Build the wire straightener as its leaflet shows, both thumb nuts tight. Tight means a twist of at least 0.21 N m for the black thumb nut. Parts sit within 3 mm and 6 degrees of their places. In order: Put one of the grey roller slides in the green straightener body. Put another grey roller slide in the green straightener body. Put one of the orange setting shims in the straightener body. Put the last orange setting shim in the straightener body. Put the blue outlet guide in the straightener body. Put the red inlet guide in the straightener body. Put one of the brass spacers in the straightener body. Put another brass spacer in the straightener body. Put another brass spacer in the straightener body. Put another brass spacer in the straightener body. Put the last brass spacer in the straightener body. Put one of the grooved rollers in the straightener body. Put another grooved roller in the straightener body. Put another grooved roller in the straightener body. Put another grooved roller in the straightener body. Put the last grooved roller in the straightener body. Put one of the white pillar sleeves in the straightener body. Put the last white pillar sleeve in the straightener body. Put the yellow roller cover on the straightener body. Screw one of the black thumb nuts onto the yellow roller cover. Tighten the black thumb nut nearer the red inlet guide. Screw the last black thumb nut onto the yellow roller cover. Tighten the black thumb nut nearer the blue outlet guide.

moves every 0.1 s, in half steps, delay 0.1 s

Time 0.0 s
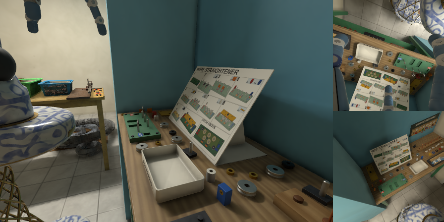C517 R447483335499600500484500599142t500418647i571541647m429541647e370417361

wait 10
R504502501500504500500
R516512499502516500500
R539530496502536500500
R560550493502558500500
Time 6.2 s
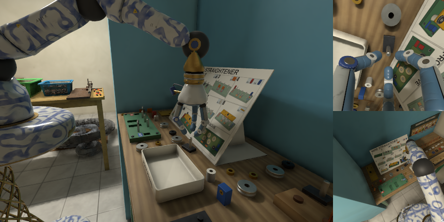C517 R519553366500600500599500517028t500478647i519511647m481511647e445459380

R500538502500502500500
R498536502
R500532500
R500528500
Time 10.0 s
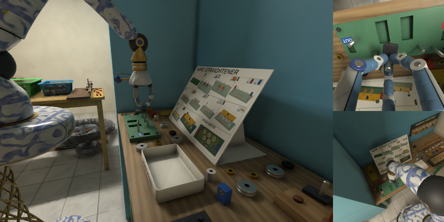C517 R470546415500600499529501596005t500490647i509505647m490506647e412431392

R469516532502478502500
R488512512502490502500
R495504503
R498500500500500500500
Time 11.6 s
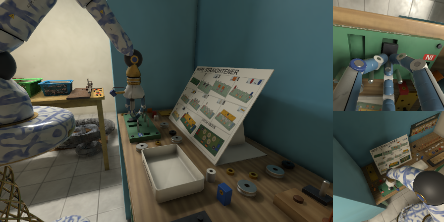C517 R462560422495599509504491600005t500490647i509505647m490506647e419435392

R503498494496500497500t499508496i493494496
R500498498492500497500
R498502502488500496500
R499506504484500496500e484508538
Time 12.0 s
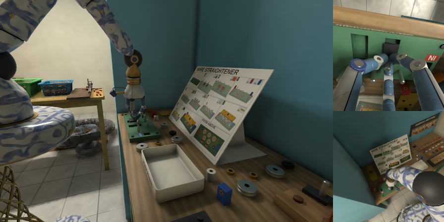C517 R463560421496600505504495600005t500490647i509505647m490506647e418435395

R501506506487500494500
R503504509489500494500
R503506505
R503508505
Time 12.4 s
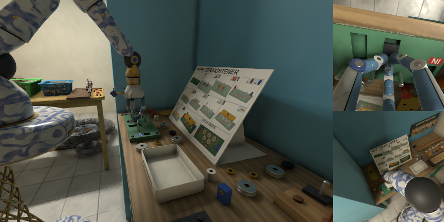C517 R463561423500600496504504600005t500490647i509505647m490506647e416437401

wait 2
Rt500506497i494496497m506496496
Rt500502499i498499499m502499499
Rt500499500i501500500m499500500
Rt500499500i501501500m499501500
Rt500499500i501501500m498501500
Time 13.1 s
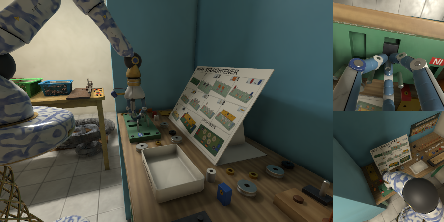C517 R463562423500600496504504600009t500488648i511505647m489506647e416438401

Rt500498500i502501500m498502500
Rt500494499i505503499m495503500
Rt500494499i505503499
R500500500t500496499i503503500
Rt500499500
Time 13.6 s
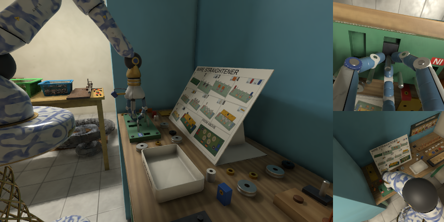C517 R464562423500600496504504600018t500483647i514507646m486508647e416438401

hold
hold
R500480500
R502458498t500497500i502501500m498501500
R504440490t500496500i503502500m497502500
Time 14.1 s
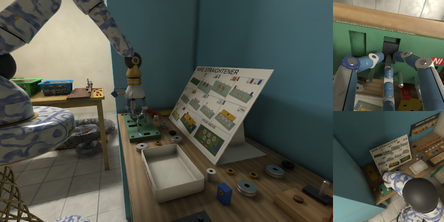C517 R464559423500600496504504600021t500482647i516509647m484509647e414436399

R507432479
R515436458m498501500
R522446439502500500500
R526460423504500501500
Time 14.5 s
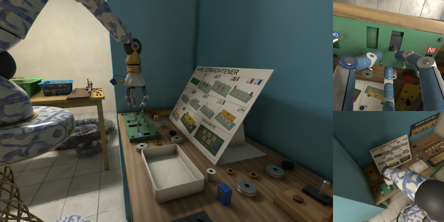C517 R466545416500600497504503600028t500478647i519511647m481511647e409429391

R527474417504500501500
R523484433
R515490456502500500500
R507496479
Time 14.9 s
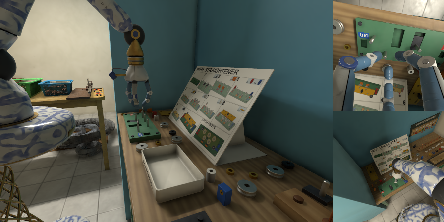C517 R471540401500600500504500600028t500478647i519511647m481511647e410427383

hold
hold
hold
hold
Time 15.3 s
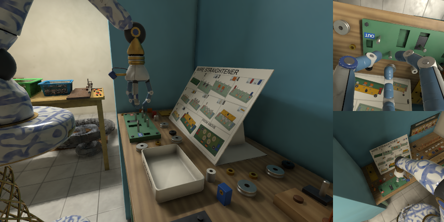C517 R472540399500600500504500600028t500478647i519511647m481511647e410427383

B503494502
B508484507
B513474511
B517464515
